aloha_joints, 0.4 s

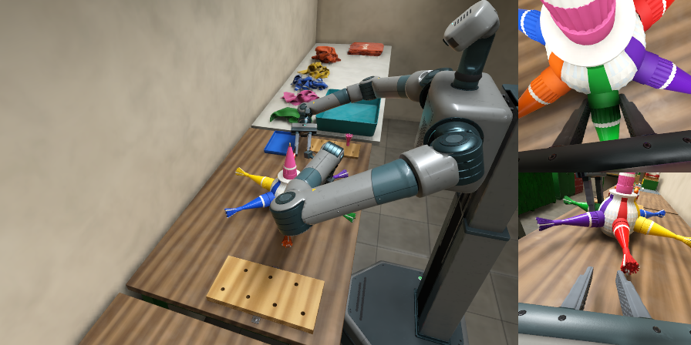R joints 57 53 -78 68 -38 76 -107, 580 -290 66, -16 87 -47, 98 18 0, 45. L joints 70 26 -95 129 -128 90 87, 462 46 67, 25 -6 -97, -28 -96 -1, 55. Torso joints 753. Base. Camera 286 1012 930, 30 -75 -59, -94 -34 -5
[1.222, 0.451, -1.666, 2.248, -2.231, 1.575, 1.527, 0.43, 0.987, 0.931, -1.359, 1.187, -0.661, 1.331, -1.869, 0.35, 0.753, 0.000, 0.000, 0.000]

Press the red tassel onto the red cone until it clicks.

[1.222, 0.452, -1.665, 2.248, -2.229, 1.576, 1.527, 0.38, 0.990, 0.926, -1.360, 1.176, -0.663, 1.340, -1.872, 0.35, 0.753, 0.000, 0.000, -0.001]
